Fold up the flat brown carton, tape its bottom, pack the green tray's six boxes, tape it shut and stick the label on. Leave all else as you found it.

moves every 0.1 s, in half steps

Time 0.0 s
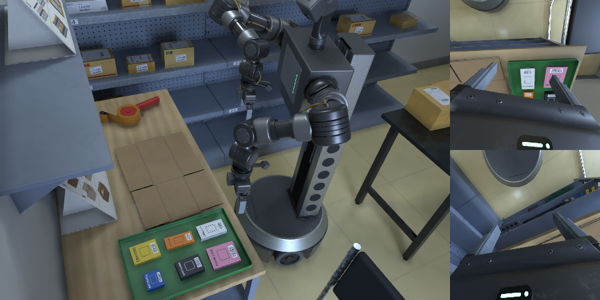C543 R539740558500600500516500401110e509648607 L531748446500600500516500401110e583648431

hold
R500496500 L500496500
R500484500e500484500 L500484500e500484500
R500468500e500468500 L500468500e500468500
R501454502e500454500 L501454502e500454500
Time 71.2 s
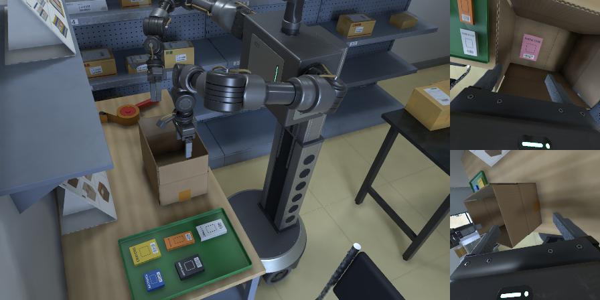C543 R445726551507581441466557574110e453650649 L481725483499600500459500591088e512633438

L543448402
L548480387501498497495e571482408
L549508384e571498412
L552534390500500500500
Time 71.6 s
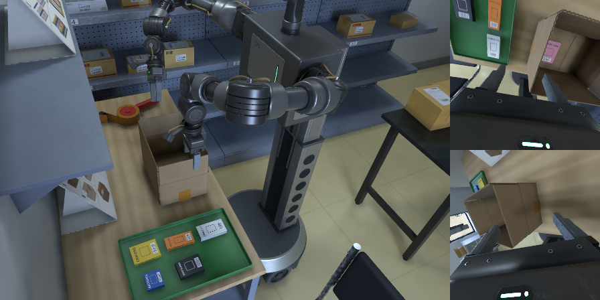C543 R445726550507581441466557574110e453650649 L490722461500600500458500591077e526628421

L553552400
L554572417
L554590430
L555604442
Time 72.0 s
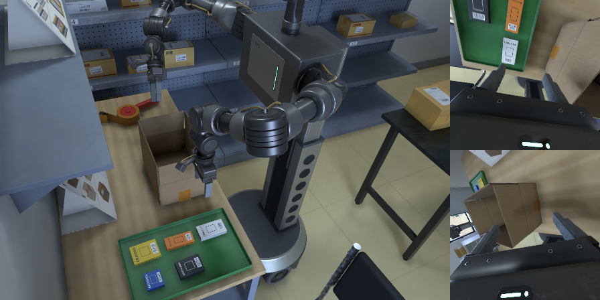C543 R445726550507581441466557575110e453650649 L501738445500600500459500591077e537638407

L555608449e536572460
L555610455
L549606460
L533598474
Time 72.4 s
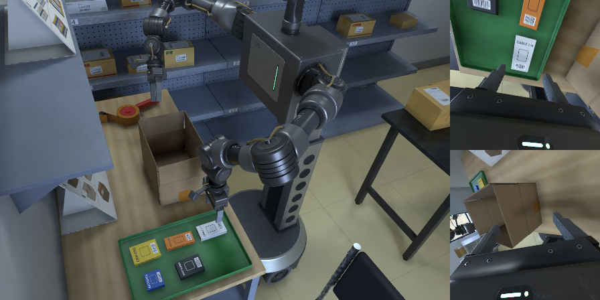C543 R445726550507581441466557575110e453650649 L511760436500600500459500591077e544653400

L516584485
L503556497
L500530500
hold
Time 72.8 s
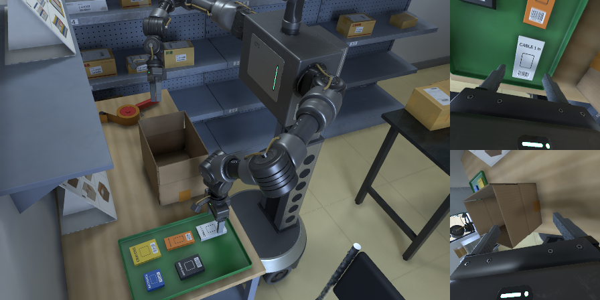C543 R445726550507581441466557575110e453650649 L513770435500600500459500591077e545663399

hold
hold
L500500500
hold
L500512500500500500496
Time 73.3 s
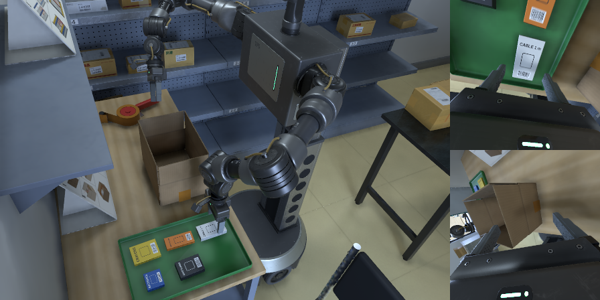C543 R445726550507581441466557575110e453650649 L513770435500600500459500591077e545663399

L501532502
L503546501
L503548501
L502540499
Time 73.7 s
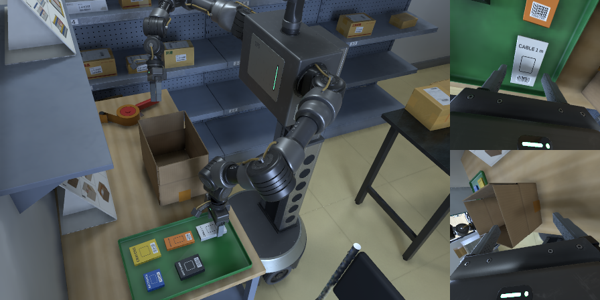C543 R445726550507581441466557575110e453650649 L513778435500600500459500591073e544669400

L500530500
L500520500500500500492
hold
L502502499500500500492
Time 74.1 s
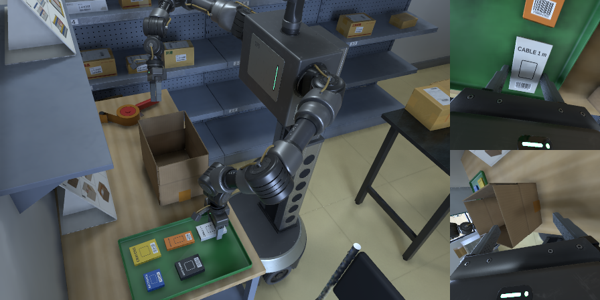C543 R445726550507581441466557575110e453650649 L513782435500600500459500591065e544672401

hold
L500500500500500500492
hold
L500500500500500500492
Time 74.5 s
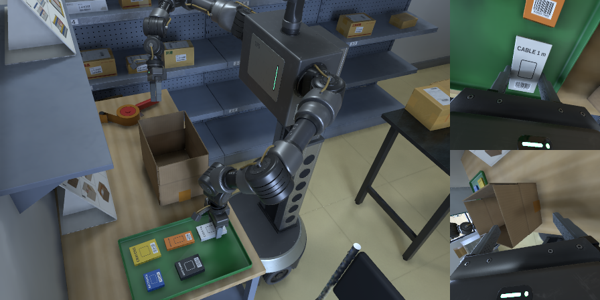C543 R445726550507581441466557575110e453650649 L513782435500600500459500591054e544672401

hold
L500480500500500500492
L500442500
L495410504
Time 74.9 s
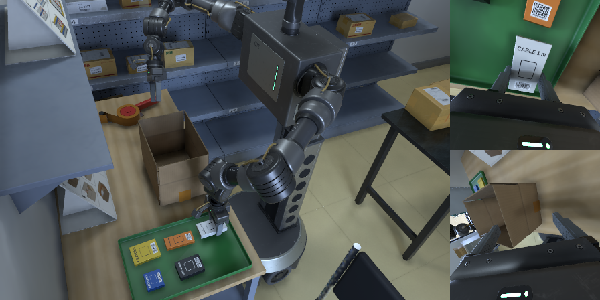C543 R445726550507581441466557575110e453650649 L513775435500600500459500591053e545669400

L489396511
L479394519
L468390528
L458392536e465416526
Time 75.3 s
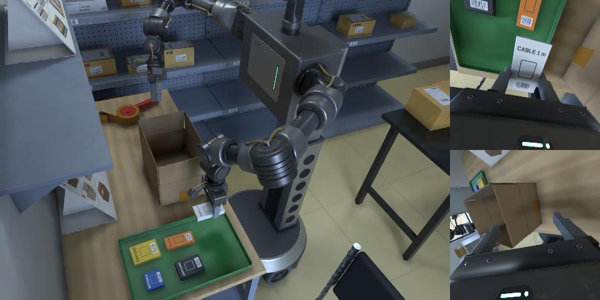C543 R445726550507581441466557575110e453650649 L508754439499600500459500591053e544655400

L451390540e462416534
L450390543e462420541
L452394547
L451404556
